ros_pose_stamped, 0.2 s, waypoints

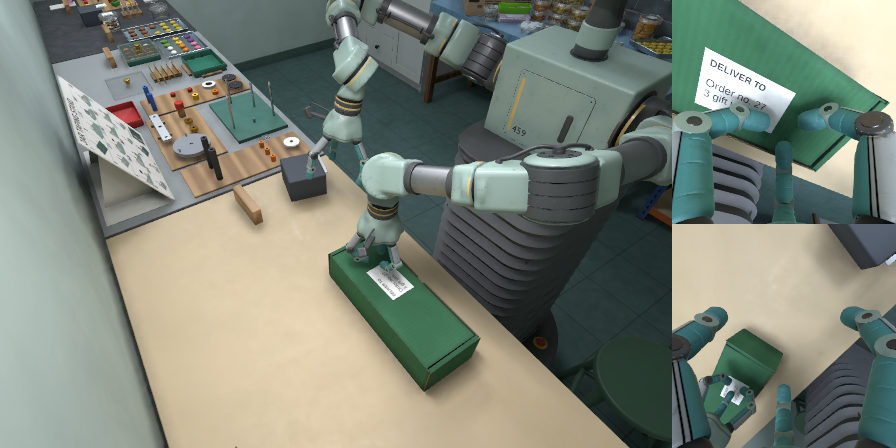R 457 -273 200, 24 -1 -97, -97 3 -24, 119, tips 0 -68 147, 59 34 146, -59 34 147. L 498 -56 103, 3 0 -100, 85 -53 2, 30, tips 0 23 133, 20 -11 133, -20 -12 133. Base. Camera 891 365 805, -39 -58 -72, -82 58 -2
right_pose: {position: {x: 0.4573, y: -0.2734, z: 0.1999}, orientation: {x: -0.691, y: 0.712, z: -0.087, w: 0.086}}
right_gripper: {position: 0.1195}
right_thumb: {thumb_x: 0.0000, thumb_y: -0.0678, thumb_z: 0.1465}
right_index: {index_x: 0.0589, index_y: 0.0339, index_z: 0.1464}
right_middle: {middle_x: -0.0585, middle_y: 0.0335, middle_z: 0.1469}
left_pose: {position: {x: 0.4975, y: -0.0560, z: 0.1025}, orientation: {x: 0.874, y: 0.486, z: 0.012, w: 0.005}}
left_gripper: {position: 0.0303}
left_thumb: {thumb_x: 0.0000, thumb_y: 0.0232, thumb_z: 0.1328}
left_index: {index_x: 0.0202, index_y: -0.0115, index_z: 0.1328}
left_middle: {middle_x: -0.0199, middle_y: -0.0115, middle_z: 0.1329}
base: {forward: 0.0000, left: 0.0000, turn_left: 0.000}

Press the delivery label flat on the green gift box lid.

right_pose: {position: {x: 0.4576, y: -0.2722, z: 0.1995}, orientation: {x: -0.691, y: 0.712, z: -0.087, w: 0.086}}
right_gripper: {position: 0.1199}
right_thumb: {thumb_x: 0.0000, thumb_y: -0.0679, thumb_z: 0.1465}
right_index: {index_x: 0.0586, index_y: 0.0334, index_z: 0.1469}
right_middle: {middle_x: -0.0589, middle_y: 0.0336, middle_z: 0.1469}
left_pose: {position: {x: 0.4978, y: -0.0554, z: 0.1020}, orientation: {x: 0.874, y: 0.486, z: 0.012, w: 0.005}}
left_gripper: {position: 0.0299}
left_thumb: {thumb_x: 0.0000, thumb_y: 0.0226, thumb_z: 0.1326}
left_index: {index_x: 0.0196, index_y: -0.0115, index_z: 0.1322}
left_middle: {middle_x: -0.0198, middle_y: -0.0116, middle_z: 0.1330}
